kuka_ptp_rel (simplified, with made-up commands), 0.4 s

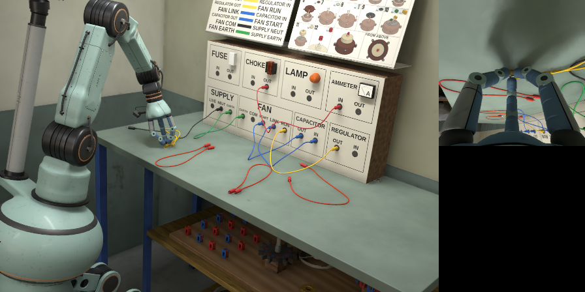R joints -24 5 117 -31 50 49, 391 89 25, 13 -28 -95, 99 -6 16, 8, tips 0 -12 147, 10 6 146, -10 6 146. Torso joints 101. Base. Camera -693 -1259 630, 67 66 -34, 72 -69 7

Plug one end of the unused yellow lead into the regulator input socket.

PTP_REL {A1 0.08, A2 0.69, A3 0.33, A4 -0.43, A5 -0.89, A6 0.72}
GRIP(8.3)
